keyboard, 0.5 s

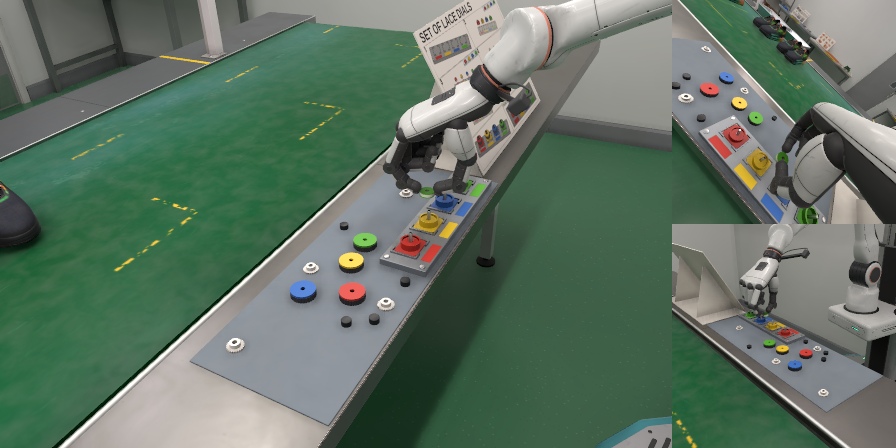R 121 495 840, -5 100 1, -97 -5 24, 7, tips 25 45 155, 26 84 157, 9 62 97, -14 58 87, -30 57 78. Camera 551, -3 55 84, 100 6 0

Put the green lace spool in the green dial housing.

> d62 f4 w79 q5 x3
